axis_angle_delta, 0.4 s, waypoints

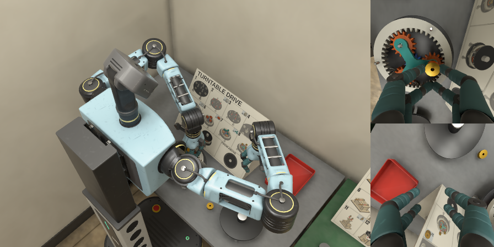R 363 -296 151, 0 0 -100, -71 70 0, 46, tips 19 -31 131, 19 31 131, -19 31 131, -19 -31 131. L 267 -61 107, 1 0 -100, 100 7 1, 20, tips 18 18 131, 19 -18 131, -19 -5 127, -19 6 127. Base. Camera -288 -620 1310, 42 45 -79, 70 -71 -4

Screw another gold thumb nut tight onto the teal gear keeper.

right position: 0.0 0.0 0.0; rotation: -0.47 -0.88 -0.09 0.1; gripper: 4.6; index: 0.0 0.0 0.0; middle: 0.0 0.0 0.0; ring: 0.0 0.0 0.0
left position: -1.7 0.8 0.0; rotation: 0.00 0.00 -1.00 58.1; gripper: 0.5; thumb: 0.0 -1.5 -0.5; index: 0.0 2.2 -0.9; middle: 0.0 0.8 -0.4; ring: 0.0 -0.8 -0.4
base: 0.0 0.0 0.0
